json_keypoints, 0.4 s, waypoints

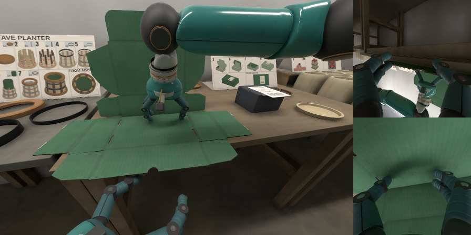R 524 -77 801, 36 -5 -93, 26 97 5, 85, tips 0 -52 145, 12 49 146, -12 50 146. L 311 -15 761, 68 -64 -36, 69 73 1, 85, tips 0 51 146, 12 -50 146, -12 -51 147. Base. Head -15 31. Camera 189 -23 996, 83 -22 -51, -26 -97 0
{"right": {"points": [480.3, -70.3, 912.7, 510.5, -127.2, 798.7, 537.4, -25.9, 803.5], "thumb": [0.0, -52.1, 144.8], "index": [11.5, 49.4, 145.9], "middle": [-11.5, 50.5, 146.4]}, "left": {"points": [229.5, 61.6, 804.3, 346.8, 23.0, 761.0, 274.7, -53.0, 760.1], "thumb": [0.0, 51.5, 145.5], "index": [11.5, -50.3, 146.5], "middle": [-11.5, -50.5, 146.7]}, "base": [0.0, 0.0, 0.000], "head": [-0.263, 0.542]}

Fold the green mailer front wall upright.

{"right": {"points": [480.8, -71.6, 900.3, 509.4, -130.3, 786.5, 536.9, -27.8, 790.1], "thumb": [0.0, -51.9, 145.2], "index": [11.5, 51.5, 146.9], "middle": [-11.5, 50.8, 146.4]}, "left": {"points": [238.8, 60.4, 811.2, 356.4, 22.2, 767.6, 283.7, -54.5, 766.7], "thumb": [0.0, 51.4, 145.6], "index": [11.5, -51.0, 146.8], "middle": [-11.5, -50.4, 146.6]}, "base": [0.1, 0.0, 0.000], "head": [-0.261, 0.542]}
